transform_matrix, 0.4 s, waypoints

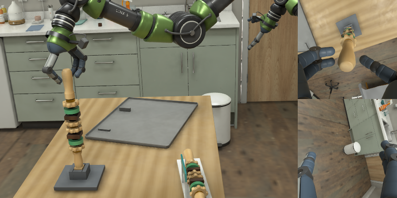R 496 -230 240, 83 -12 -54, 38 -58 72, 126, tips 0 -75 146, 12 74 147, -12 74 147. L 319 852 323, 3 -3 -100, -28 96 -4, 44, tips 0 31 129, 12 -30 131, -12 -30 131. Base. Camera -695 1393 675, 72 -59 -35, -65 -76 -6
right matrix: 0.395 0.384 0.834 0.496 0.809 -0.576 -0.118 -0.230 0.435 0.721 -0.538 0.240; gripper: 0.126; thumb: 0.000 -0.075 0.146; index: 0.012 0.074 0.147; middle: -0.012 0.074 0.147
left matrix: -0.960 -0.277 0.034 0.319 -0.278 0.960 -0.029 0.852 -0.025 -0.037 -0.999 0.323; gripper: 0.044; thumb: 0.000 0.031 0.129; index: 0.012 -0.030 0.131; middle: -0.012 -0.030 0.131
base: 0.000 0.000 0.000

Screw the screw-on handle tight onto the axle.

right matrix: 0.395 0.384 0.834 0.496 0.808 -0.577 -0.117 -0.230 0.437 0.721 -0.539 0.241
left matrix: -0.960 -0.277 0.034 0.319 -0.278 0.960 -0.029 0.852 -0.025 -0.037 -0.999 0.332; gripper: 0.048; thumb: 0.000 0.032 0.129; index: 0.012 -0.032 0.131; middle: -0.012 -0.032 0.131
